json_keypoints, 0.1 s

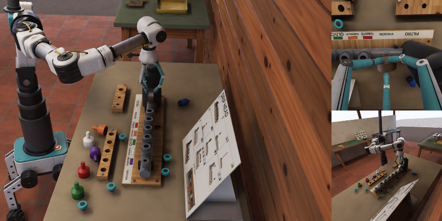R 526 -462 154, 0 0 -100, 77 64 0, 18, tips 0 -13 197, 11 3 198, -20 11 200. Base. Camera 132 -1836 1024, 27 78 -56, 95 -31 2
{"arm": {"points": [526.3, -461.8, 273.9, 511.3, -474.3, 153.9, 540.9, -449.9, 153.8], "thumb": [0.0, -12.5, 197.3], "index": [11.4, 2.7, 197.8], "middle": [-19.6, 10.9, 199.6]}, "base": [0.0, 0.0, 0.000]}

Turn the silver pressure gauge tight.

{"arm": {"points": [526.7, -462.3, 277.3, 516.9, -470.5, 157.3, 536.1, -454.6, 157.2], "thumb": [0.0, -13.4, 197.2], "index": [12.1, 3.4, 197.7], "middle": [-20.5, 10.8, 199.5]}, "base": [0.1, 0.1, 0.000]}
